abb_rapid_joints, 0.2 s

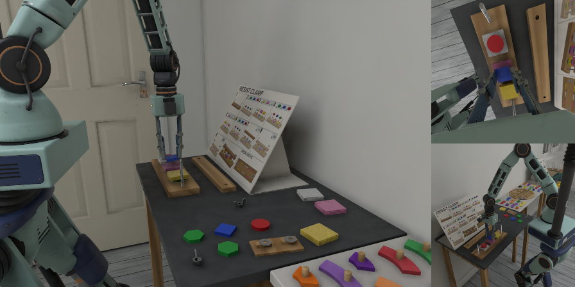R joints -30 34 21 120 -25 30 -34, 306 310 87, 0 0 -100, 97 23 0, 37. Torso joints 379. Base. Camera 355 -714 386, 9 96 -26, 99 -10 -3
MoveAbsJ [-30.2,34.1,21.4,120.1,-24.6,29.7,-33.6], vmax, fine, tool0;
g_MoveTo 37.4;
Set_torso [379.5];
Set_base [0.0,0.0,0.0];

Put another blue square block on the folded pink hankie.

MoveAbsJ [-30.3,34.3,21.2,120.0,-24.8,29.5,-33.6], vmax, fine, tool0;
g_MoveTo 31.2;
Set_base [0.0,0.1,0.0];
